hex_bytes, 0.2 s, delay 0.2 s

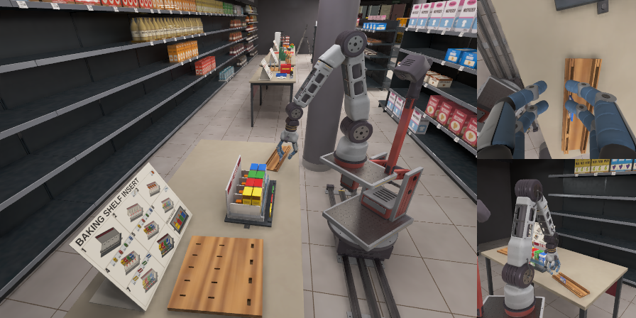R 241 657 1199, -10 100 1, -92 -10 38, 28, tips 18 -22 146, 18 22 146, -18 22 147, -18 -22 147. Base. Camera 747, -2 49 87, 100 4 0

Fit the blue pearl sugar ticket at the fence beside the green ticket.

7008C38338487FA82BC77800800800800800800800800800800800800800800800
